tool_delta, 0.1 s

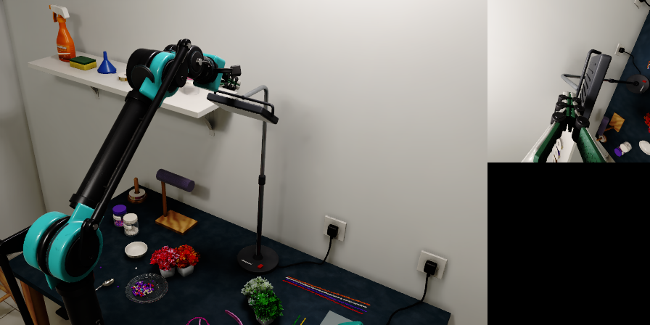R -15 447 1259, 45 47 76, -24 88 -41, 0. Camera 1205, 1 48 88, 100 -3 0

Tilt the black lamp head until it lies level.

R500512513500500500501
